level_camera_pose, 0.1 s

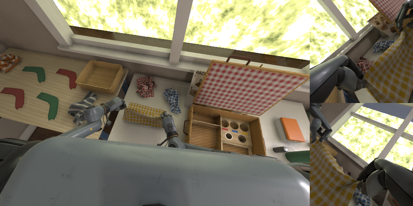R 54 715 263, -14 72 68, -15 -69 71, 0, tips 17 43 121, 24 57 124, 6 55 123, -14 43 57. L -213 713 336, 19 95 23, -60 30 -74, 0, tips 17 -39 124, 24 -52 125, 6 -44 122, -14 -43 56. Base. Head 6 63. Camera 1601, 0 89 46, 100 0 0
R514679316486572568485431571000t500500500i500500500m500500500r500500500 L447678334519595523440530426000t500500500i500500500m500500500r500500500 B500500500 E500500

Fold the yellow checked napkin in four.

R514682320488574566486433573000t501512495i499493497m500495498r500499500 L447681339t503477491i499514494m500506496
